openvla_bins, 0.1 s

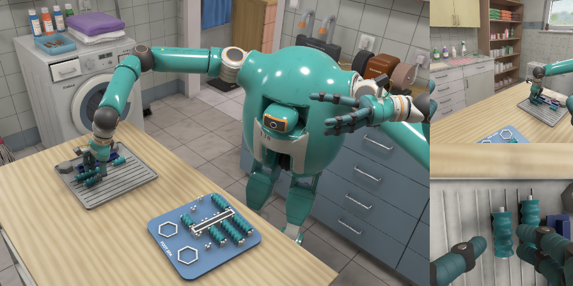R -405 98 1243, -36 73 58, -62 -65 44, 29, tips 0 -23 146, 12 22 147, -12 23 147. L 241 -73 832, -100 2 3, 1 -54 84, 126, tips 0 75 145, 12 -74 147, -12 -74 147. Base. Camera 855, 3 -83 -56

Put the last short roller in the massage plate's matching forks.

128 128 128 128 128 128 59 128 128 128 128 128 128 128 128 128 128 128 128 128 128 128 255 128 128 128 128 128 128 128 128 128 128 128 128
